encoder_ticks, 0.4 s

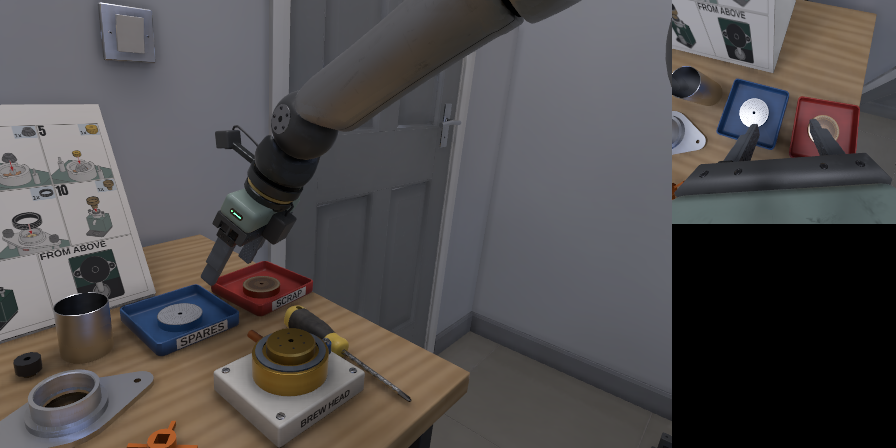R joints -21 20 -14 104 21 29 -26, 617 120 75, 46 17 -87, 34 -94 0, 72. Torso joints 362. Camera 134 433 323, 65 -70 -31, -72 -69 5
1806,2276,1889,3233,2282,2379,1747,72,362

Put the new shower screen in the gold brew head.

1720,2298,1879,3236,2244,2334,1849,72,362
